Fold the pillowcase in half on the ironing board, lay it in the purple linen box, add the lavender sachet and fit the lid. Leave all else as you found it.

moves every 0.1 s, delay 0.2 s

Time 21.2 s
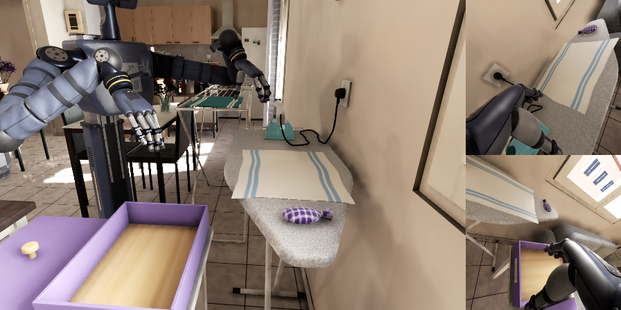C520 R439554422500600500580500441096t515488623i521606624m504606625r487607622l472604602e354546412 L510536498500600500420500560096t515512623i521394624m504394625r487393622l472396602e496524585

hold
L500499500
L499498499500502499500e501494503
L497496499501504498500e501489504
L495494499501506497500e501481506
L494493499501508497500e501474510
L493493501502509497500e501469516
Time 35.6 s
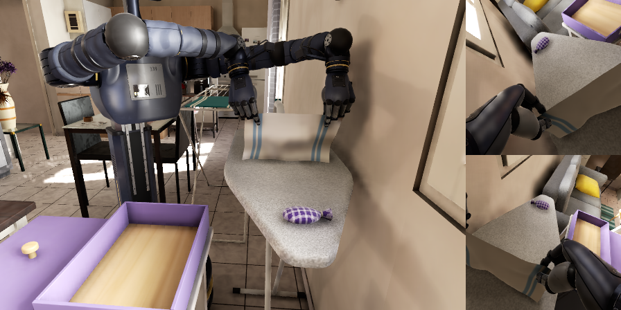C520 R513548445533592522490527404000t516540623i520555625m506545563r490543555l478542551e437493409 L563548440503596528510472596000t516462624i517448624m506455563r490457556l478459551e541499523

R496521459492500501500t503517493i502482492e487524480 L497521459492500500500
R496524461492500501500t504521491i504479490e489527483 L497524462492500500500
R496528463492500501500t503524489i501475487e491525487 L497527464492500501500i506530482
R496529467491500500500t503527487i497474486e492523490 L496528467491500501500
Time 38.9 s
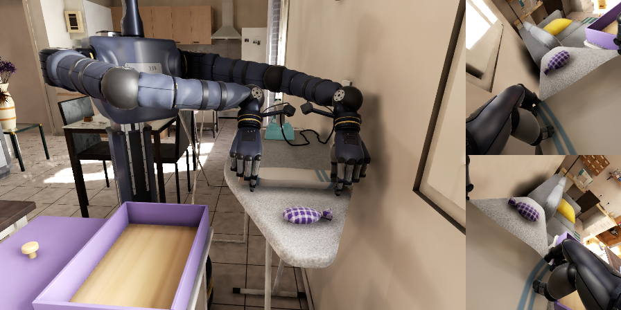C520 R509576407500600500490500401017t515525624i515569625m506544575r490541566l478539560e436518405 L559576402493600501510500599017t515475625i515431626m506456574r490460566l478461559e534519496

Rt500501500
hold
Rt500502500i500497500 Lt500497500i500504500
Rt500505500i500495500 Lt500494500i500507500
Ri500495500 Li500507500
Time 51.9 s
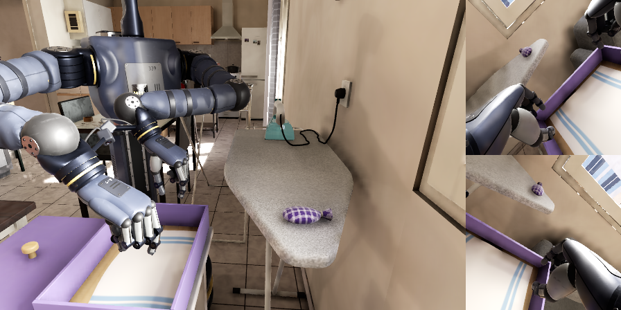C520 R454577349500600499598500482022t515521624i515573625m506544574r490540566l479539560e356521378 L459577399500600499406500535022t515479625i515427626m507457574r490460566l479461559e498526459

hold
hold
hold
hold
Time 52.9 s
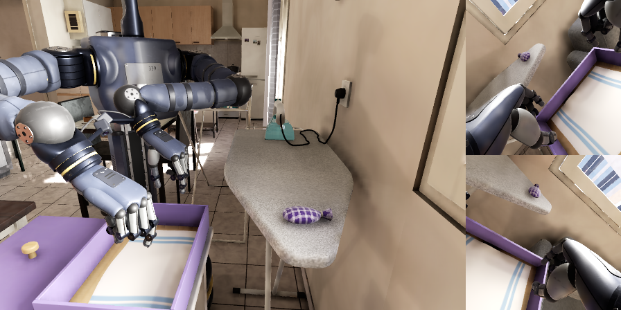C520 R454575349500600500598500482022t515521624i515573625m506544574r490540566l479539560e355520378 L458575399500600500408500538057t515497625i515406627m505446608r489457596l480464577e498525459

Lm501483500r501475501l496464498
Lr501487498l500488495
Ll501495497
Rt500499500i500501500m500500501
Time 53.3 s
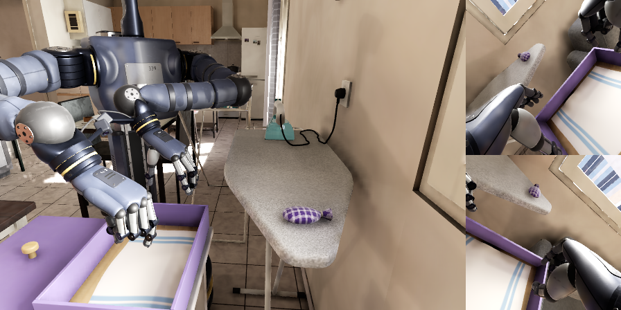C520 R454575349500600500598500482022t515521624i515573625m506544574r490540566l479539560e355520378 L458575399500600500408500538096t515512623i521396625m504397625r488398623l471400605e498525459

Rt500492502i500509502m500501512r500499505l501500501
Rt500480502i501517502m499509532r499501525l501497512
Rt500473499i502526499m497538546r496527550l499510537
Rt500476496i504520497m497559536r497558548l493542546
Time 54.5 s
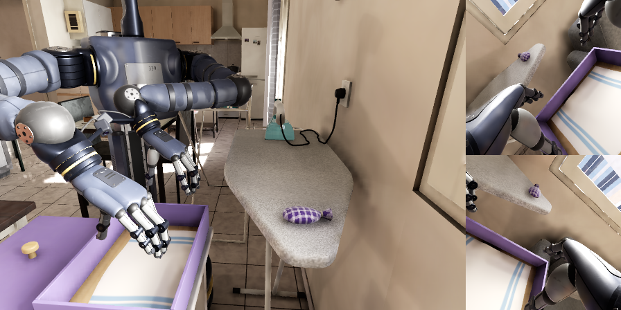C520 R454575349500600500598500482096t515488623i521603625m504606625r488606622l472604602e355520378 L458575399500600500408500538096t515512623i521396625m504394625r488393622l473398604e498525459

R478499509500503500500t500515501i500490500m500487500 L521488492500509500500t500492501i500510500m500512500l500505503
R469499513500504500500t500513500i500492499m500488500r500489500l500493504 L531482489500513500500t500494500m500505500r500504500l500503501
R463499516500505500500t500512500i500491499m500488500r500488500l501489504 L536479487500515500500t500498500i500498499r500504500
R460499517500505500500t500507500i500489500m500488500r500488500l501487503 L540479485500517500500t500492501i500501500m500502500
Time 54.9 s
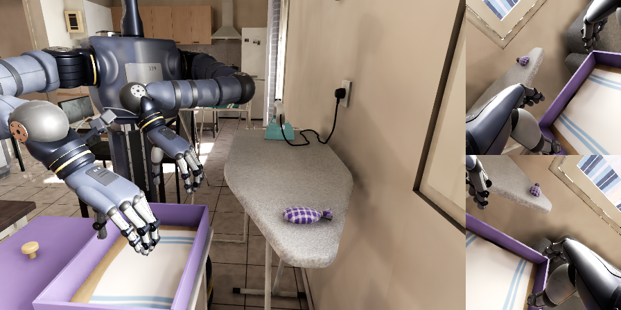C520 R447575351500600500598500479074t515504624i521592626m504593625r488595622l472597606e346519380 L464571397500600500412500547081t515502624i521408626m504405625r488404622l472405607e505521462

R458499518500505500500i501500500m500500501r500494500l501493501 L541480484500518500500t500499500i500501500e527484521
R457500518500505501500t501512499i500497500m500499500r500496500l500496500 L543483484500517500500i500501500e524484520
R456502518500505501500t500502500i500496500m500496500r500497500l500498500 L544487484499517500500
R455503518501505500500t500507499m500495499 L543491483499519500500
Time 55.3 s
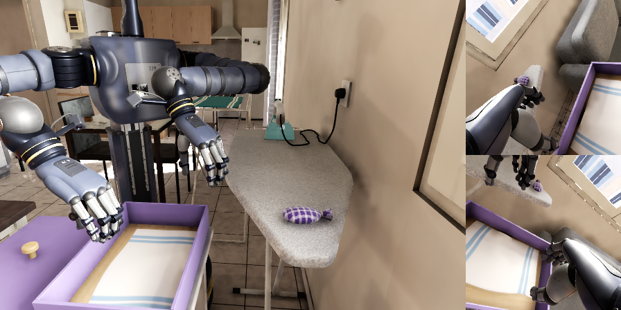C520 R429574359501600499596499471058t515513624i521585626m504585626r488583622l473585609e328516388 L482562390500600501427500568075t515497625i521408625m504407625r488407622l473410609e516514470

R455502518501506500500t501517497i500488499m500491499 L543493483500520500500
R455504519501506501500t500496500i500499500m500499500 L544496484500520500500
R456505518500506501500 L544498484499519500500e509500512
R456505518500505500500 L543500483499519501500
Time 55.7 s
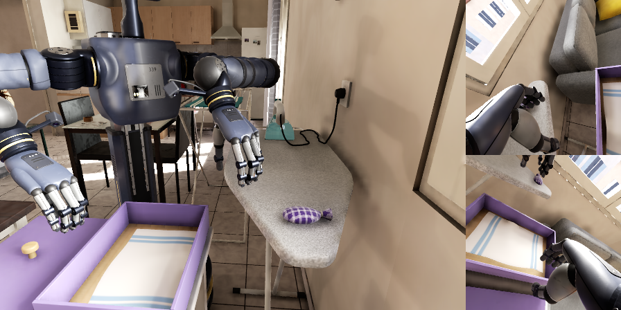C520 R410575367500600499593499463034t516527623i521575625m504577625r488580622l473583609e311510402 L500559382500600501449499586077t515499624i521408625m504407625r488407622l473410609e523513477

R456505518500505500500e473483540 L542501483500518501500
R459505517501505500500e476487540 L539502485500517500500
R465503514501505500500 L534501487499515500500
R473503511 L526501490499512500500
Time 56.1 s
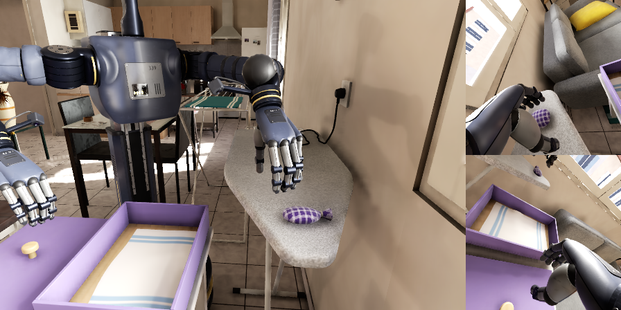C520 R391578375500600499589499455050t515514624i521579625m504579625r488580622l473582609e299503420 L519558375500600501475499597077t515499624i521408625m504407625r488407622l473410609e523514477

R481503508500502501500 L519502493500508500500
R490501504 L509501496500504499500
hold
L500500500
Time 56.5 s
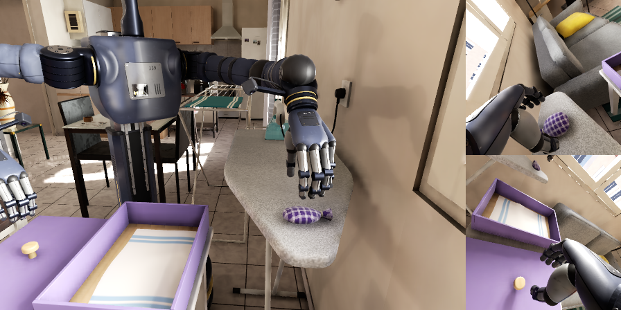C520 R380579380500600499587500451050t515514624i521579625m504579625r488580622l473582609e296499428 L530558371499600501491499600077t515499624i521408625m504407625r488407622l473410609e519515473

hold
L501502500
L500513500499501500500
L500526500499502501500
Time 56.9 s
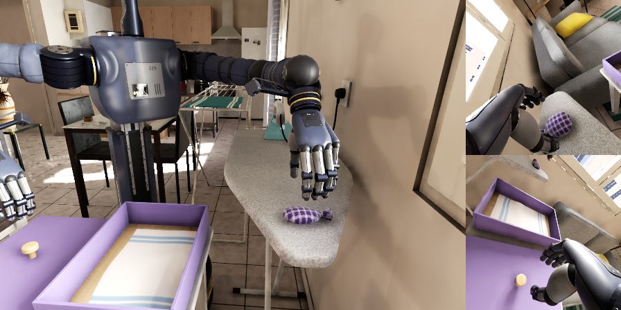C520 R380579380500600499587500451050t515514624i521579625m504579625r488580622l473582609e296499428 L530559371500600501491500600077t515499624i521408625m504407625r488407622l473410609e519515473

L501530500
L501529499
L500526500
L500522500
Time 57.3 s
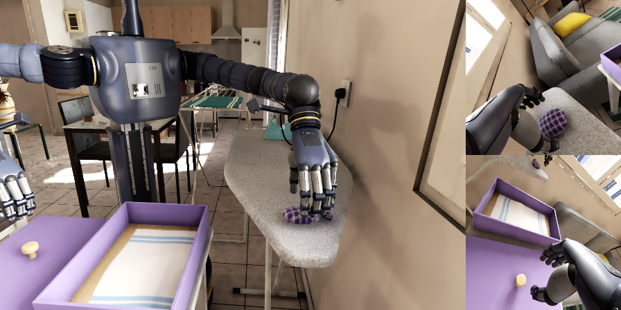C520 R380579380500600499587500451050t515514624i521579625m504579625r488580622l473582609e296499428 L530571370499600500493500600077t515499624i521408625m504407625r488407622l473410609e518521473

L500512500
R500500500 L500504500
hold
hold
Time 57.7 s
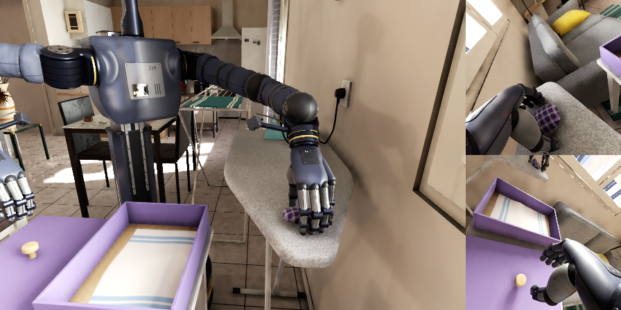C520 R380579380500600499587500451050t515514624i521579625m504579625r488580622l473582609e296499428 L530577370499600500493500600077t515499624i521408625m504407625r488407622l473410609e517525473

Lt500495500i500504500m500504500r500504500l499504500
Lt500494500i500505500m500505500l499505501
Lt500494500i500505500m500505500r500505500l499503500
Lt500495500i500505500m500505500r500505500l499499499
Lt500495500i500505500m500505500r500505500l499497498
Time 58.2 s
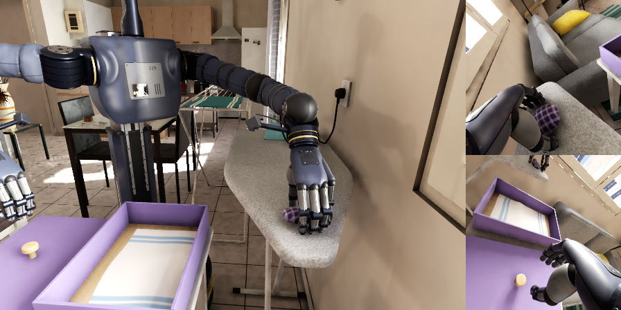C520 R380579380500600499587500451050t515514624i521579625m504579625r488580622l473582609e296499428 L530577370500600500493500600068t515494624i521412625m504411625r488411622l473417611e517525473

Lt500495500i500505500m500505500r500505500l499496498
Lt500495500i500505500m500505500r500505500l499492498
Lt500495500i500505500m500505500r500505500
Lt500496500i500505500m500505500r500505500
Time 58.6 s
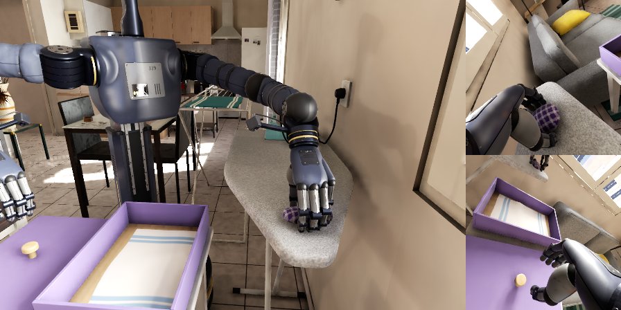C520 R380579380500600499587500451050t515514624i521579625m504579625r488580622l473582609e296499428 L530577370500600500493500600056t515489624i521418625m504417625r488417622l473417611e517525473

Lt500501500i500501500m500505500r500505500
Lt500496500i500501500m499500500r500505500
Lt500491500i500503500
Lt501486499i500505500m500500499
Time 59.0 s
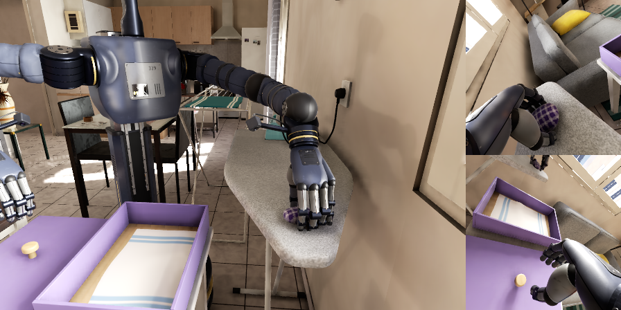C520 R380579380500600499587500451050t515514624i521579625m504579625r488580622l473582609e296499428 L530577370500600500493500600052t515488624i521421625m504422625r488423622l472410609e517525473

Lt500488498m501503499
Li500507499m501505499r500503499
Li500508499
hold
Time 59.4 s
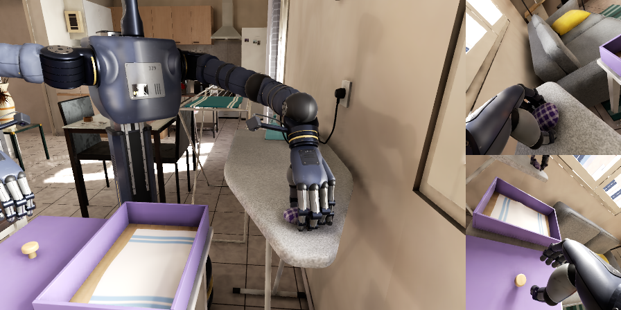C520 R380579380500600499587500451050t515514624i521579625m504579625r488580622l473582609e296499428 L530577370500600500493500600049t516485624i521421626m504420625r488424622l472410609e517525473

L500497500t500488499i500506499m500503500r500502500
L500485500
L498471501e507482502
R500500500501500500500 L487466502e509481505
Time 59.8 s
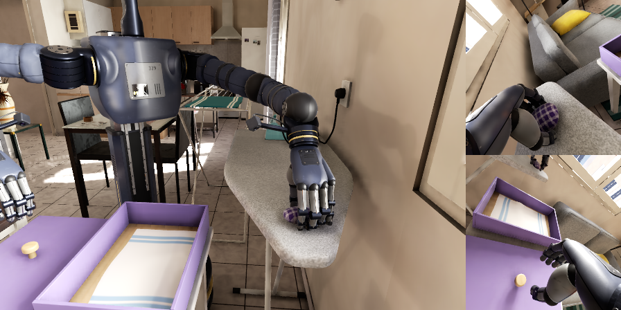C520 R380579380500600499587500451050t515514624i521579625m504579625r488580622l473582609e296499428 L530576370499600500493500600049t516486624i521423625m504421625r488425622l472410609e517524473

R500501501 L473470503
R499503501 L459483503
R499504501 L451496505501499500500
R500503501 L447504505
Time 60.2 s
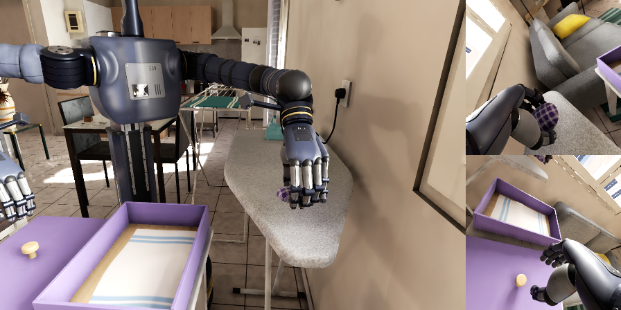C520 R380579380500600500587500451050t515514624i521579625m504579625r488580622l473582609e296499428 L522563371500600499493501600049t516485624i521422625m504421625r488425622l472410609e521517475

R500503501 L447505505500500500500
R500503501 L447505505500500500500e495499494
R500503500 L447505505
R500504500 L447504505
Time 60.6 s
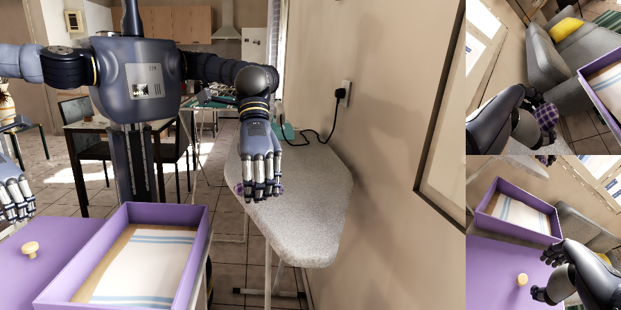C520 R380581380500600500587500451050t515514624i521579625m504579625r488580622l473582609e296499427 L499564373500600500492500600049t516485624i521422625m504421625r488425622l472410609e520518474

R500504501 L447505505t499488498
R500504501 L448505505500499500500
R500505501 L448507505
R499506501 L450513505e480504483
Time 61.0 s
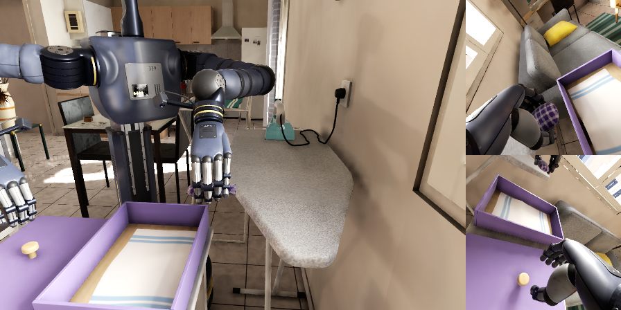C520 R380582380500600500587500451050t515514624i521579625m504579625r488580622l473582609e296499427 L476566376500600500491500600049t515485624i521422625m504421625r488425622l472410609e514519469

R500507501 L454521504
R500512501 L465531503
R500517501 L477540502
R501519500 L490546501
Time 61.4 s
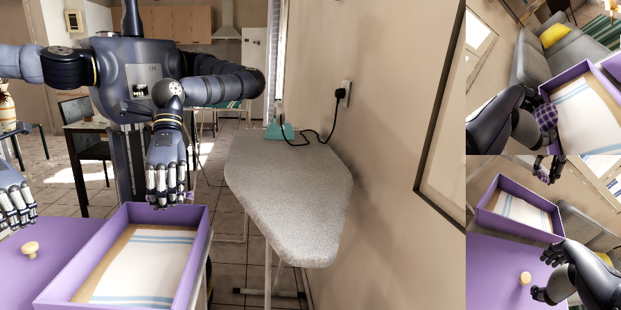C520 R380585380500600500587500451050t515514624i521579625m504579625r488580622l473582609e297500425 L455573378500600500491500600049t515485624i521422625m504421625r488425622l472410609e506524463

R501519500 L497548500e489536505
R500518501 L500546501
R500518500 L500541501e490531507
R500520500 L500531500e490528507
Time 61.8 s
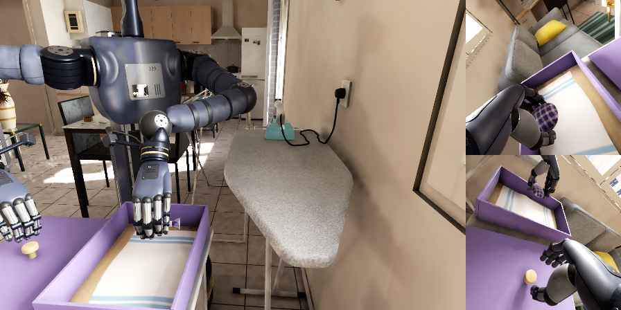C520 R380594381500600500587500451050t515514624i521579625m504579625r488580622l473582609e299502421 L451594378500600500491500600049t515485624i521422625m504421625r488425622l472410609e501537464

R500522500 L500522500
R500523501 L501516500
R500521501 L501513500
R500512500 L500508501500499500500
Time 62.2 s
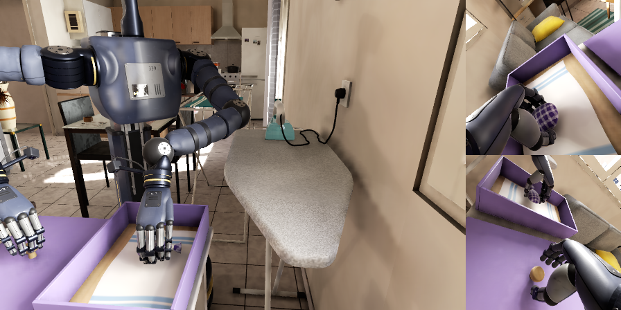C520 R380603381500600500587500451050t515514624i521579625m504579625r488580622l473582609e301506416 L451606378500600500491500600049t515485624i521422625m504421625r488425622l472410609e497546466

hold
hold
hold
hold
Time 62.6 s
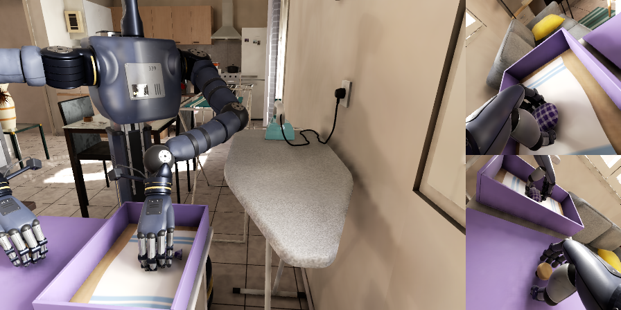C520 R379608381500600500587500451050t515514624i521579625m504579625r488580622l473582609e302508414 L451609378500600500490500600049t515485624i521422625m504421625r488425622l472410609e497547467

hold
L501500500
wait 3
Rt500505500i500495500m500495500r500495500l500496500 Lt500494500i499503500m500502500r500501500
Lt501500500i500501500m500501500r500501500
Ri500495500m500495500r500495500l500496500 L500499500t500501500i500498500m500498500r500498500l500499499
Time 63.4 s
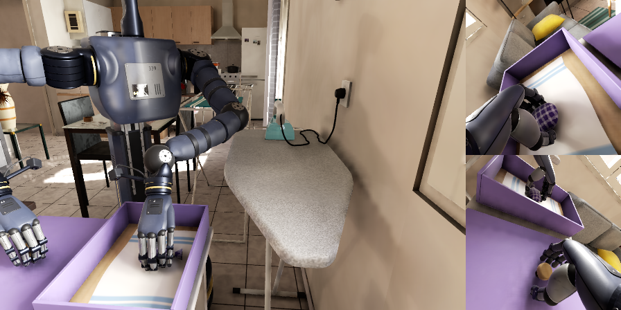C520 R380607381500600500587500451050t515514624i521579625m504579625r488580622l473582609e302508415 L451609378500600500490500600049t515485624i521422625m504421625r488425622l472410609e497547467

Rt500504500i500495500m500495500r500495500l500496500 Lt500502500i500497500m500497500r500497500l500497499
Ri500495500m500495500r499495500l500496500 Lt499503500i500496500m500495500r500495500l500495498
Rt500503500i500495500m500495500r499495500l500496500 L500500500t500507500i500493500m500493500r500489500l500493497
Rt500503500i500495500m500495500r500495500l500496500 Ll500496498
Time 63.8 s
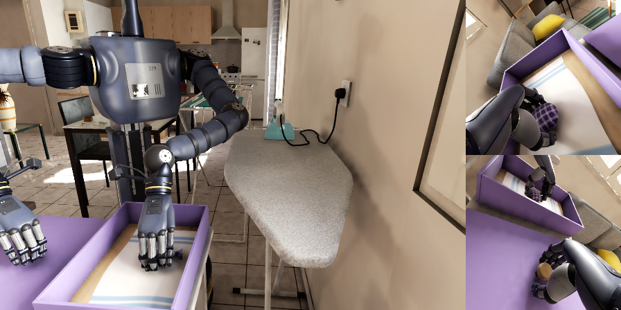C520 R380607381500600500587500451037t515520624i521572625m504572625r488573622l473576609e302508415 L451609378500600500490500600054t515488624i521420625m504419626r487422622l472410609e497547467

Rt500503500i500495500m500495500r500494500l500496500 Li500496500l500498499
Rt500504500i500494500m500495500r500494500l500495500 Lt500501500l499500500
Ri500494500m500495500r500494500l500495500 Ll499501501
Rt499504500i500494500m500495500r500494500l500495500 Ll500502501
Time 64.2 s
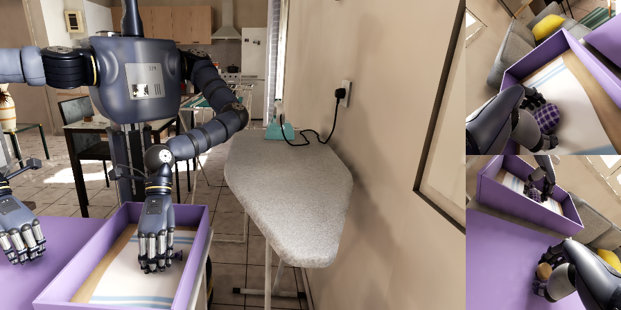C520 R380607381500600500587500451028t516523624i521566626m504566625r487566622l473571609e302508415 L451609378500600500490500600066t515494624i521413625m504413626r487412622l473408608e497547467

Rt499504500i500499500m500495500r500494500l500495500
R500500500t500504500m500495500r500494500l500495500 Ll500501500
Rt500504500m500495500r500494500l500495500
Rt500499500m500495500r500494500l500495500
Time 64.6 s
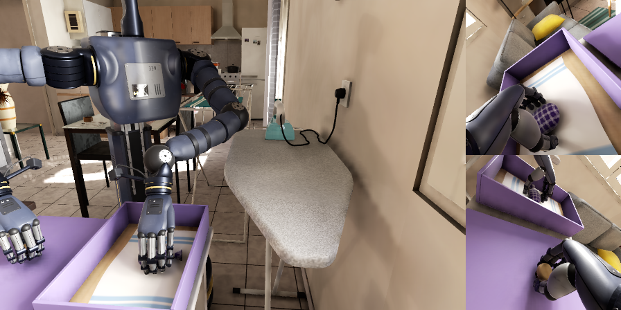C520 R380607381500600500587500451018t515528624i521562626m504559625r487558622l472565609e302508414 L451609378500600500490500600066t515494624i521413625m504413626r487412622l473410609e497547467

Rt500502499i500497499m500499499r500498500l500493500
Rt501506499i500495499
Rt501509498i500494499m500499499
hold
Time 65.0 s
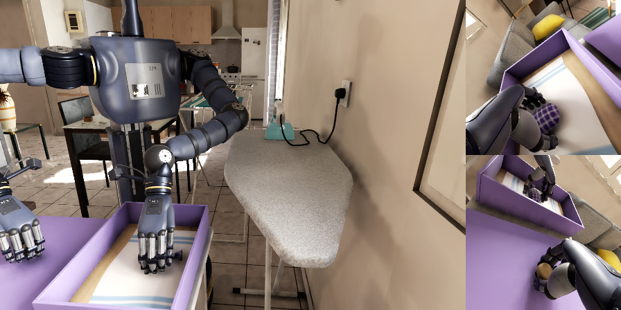C520 R380608380500600500587500451016t515528624i521562625m504557625r487553622l472557609e302508414 L451609378500600500490500600066t515494624i521413625m504413626r487412622l473414610e497547467

R501500500t500508498m500497499
Rr500499500
Ri499495498
hold
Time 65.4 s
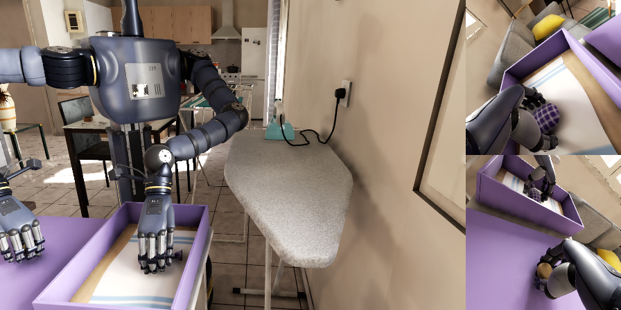C520 R380608380500600500587500451013t515530624i521561626m504556625r487553622l472555609e302508414 L451609378500600500490500600066t515494624i521413625m504413626r487412622l473414610e497547467

L500499500
hold
hold
hold
hold
R500498501
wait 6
L500499501
R501498501
hold
hold
hold
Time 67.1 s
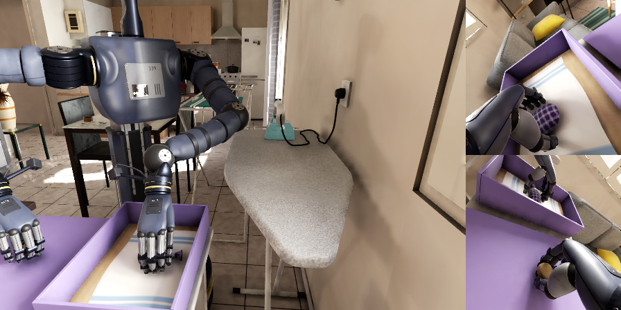C520 R380607381500600500587500451013t515530624i521561625m504556625r487553622l472555609e302508414 L451609378500600500490500600066t515494624i521413625m504413626r487412622l473414610e497547467

R500485501 L500487501
R500470501 L500474501
R500458501e488484522 L500463501
R501452501t500508498i500495499 L500457502
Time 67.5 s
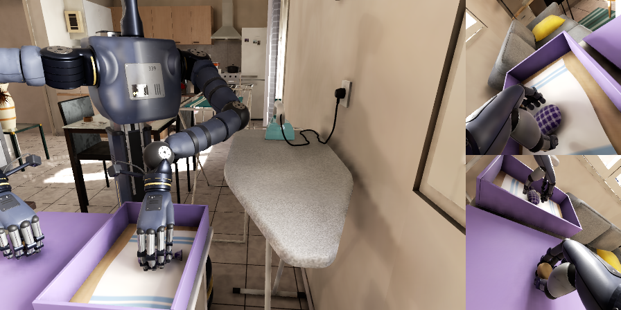C520 R380601381500600500587500451013t515531624i521560625m504556625r487553622l472555609e300505417 L451603378500600500490500600066t515494624i521413625m504413626r487412622l473414610e498545466

R505451500500500499500t500509498i500494499 L503454504e513476497
R510456500t501511498m500497499 L507455508e516476500
R517469499i499493498 L515461518501502500500e524481510
R523483498 L523469527501503500500e532485520
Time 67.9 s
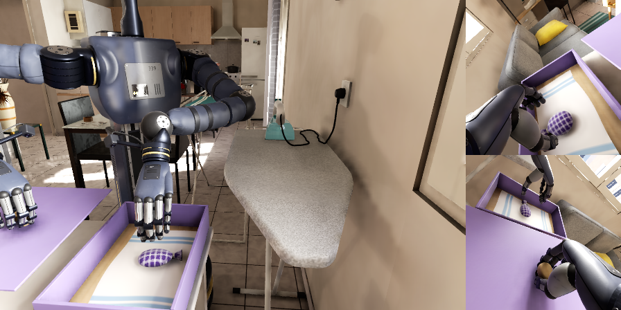C520 R382582381500600500587500451012t514531624i521561626m504556625r487553622l472555609e296500426 L452584380500600500490500599066t515494624i521413625m504413626r487412622l473414610e504535465

R528493498t501509497 L529475533500503500500
R531497498 L530478535500504500500
R534499498 L529481537501504500500
R536500497 L527483538501504500500
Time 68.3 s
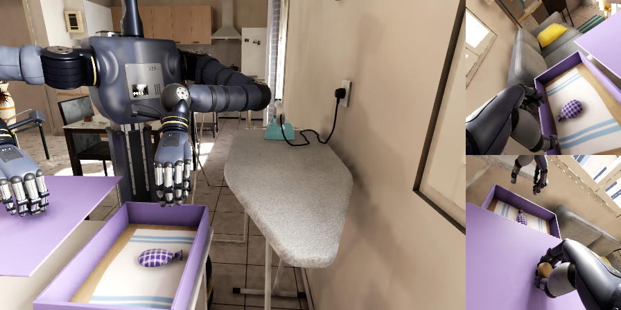C520 R393577380500600500587500451012t515532624i521561626m503556625r487553622l472555609e300504417 L463572393500600499495501600066t515494624i521413625m504413626r487412622l473414610e518530476

R541501497 L524486538501506500500e528490538
R546501497 L521489537501509500500e525489538
R549501497 L518493534501510501500
R550502496 L515496532501511501500
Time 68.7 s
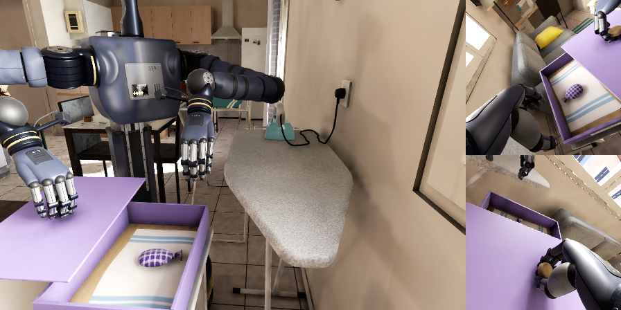C520 R411578378500600501587500451012t515532624i521561626m503556625r487553622l472555609e312511401 L474565409501600500504500600066t515494624i521413625m504413626r487412622l473414610e531526492

R550502496 L513497531500511500500
R549503497 L511498531500511500500
R545502497 L509499529501510500500
R540502498e541507482 L508499525501509500500
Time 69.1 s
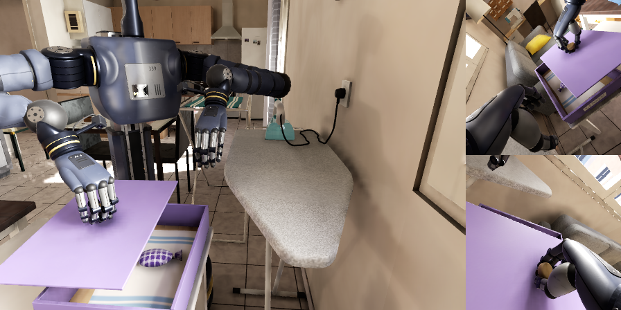C520 R433580376500600501587500451012t515532624i521561626m503556625r487553622l472555609e331518386 L480564423500600499520500598066t515494624i521413625m504413626r487412622l473414610e537525508

R531501498 L507499519500507501500
R522500499 L505499513500505501500
R511499500 L502500508
hold
